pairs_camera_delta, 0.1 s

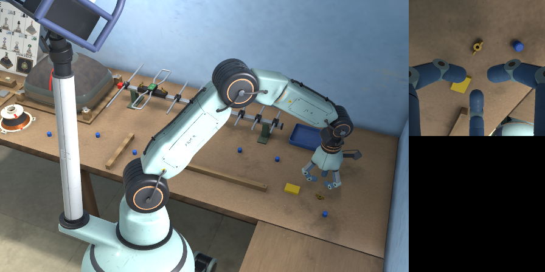R 378 144 1480, -1 73 68, -49 59 -64, 28, tips 0 -22 132, 19 11 133, -19 11 133. Base. Camera 1915, 0 -74 -68

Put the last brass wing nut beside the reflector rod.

position x=+8 y=+36 z=+26 rotation rx=+0.0 ry=+2.6 rz=+1.8 grip=-1 thumb thumb_x=+0 thumb_y=+0 thumb_z=+1 index index_x=+0 index_y=+0 index_z=+0 middle middle_x=+0 middle_y=+0 middle_z=+0 | base forward=+0 left=+0 turn_left=+0.0
